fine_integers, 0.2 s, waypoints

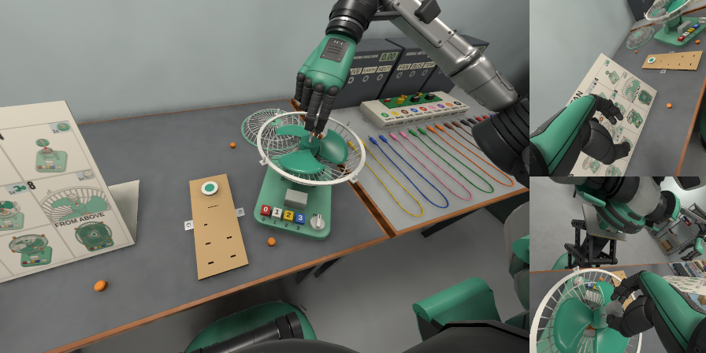R 429 -238 225, 0 1 -100, -69 73 1, 23, tips 16 27 125, 24 64 125, 6 65 126, -10 41 62, -21 40 56. L 302 389 245, 0 0 -100, -83 55 0, 39, tips 15 -20 124, 24 -74 125, 6 -74 125, -10 -40 66, -21 -39 59. Base. Camera 154 -26 445, 59 -23 -78, -30 -95 5
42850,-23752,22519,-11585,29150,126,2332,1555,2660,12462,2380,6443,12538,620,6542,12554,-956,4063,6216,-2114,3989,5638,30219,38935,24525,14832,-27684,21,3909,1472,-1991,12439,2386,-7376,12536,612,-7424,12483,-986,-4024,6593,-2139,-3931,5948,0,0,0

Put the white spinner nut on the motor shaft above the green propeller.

42919,-23928,21732,-11599,29156,29,826,1455,2864,12377,2377,6352,12532,616,6256,12465,-960,4060,6321,-2054,4006,5692,30215,38974,24515,14837,-27684,20,3886,1484,-1969,12440,2383,-7398,12532,609,-7430,12480,-989,-4022,6599,-2103,-3951,5878,0,-18,-2
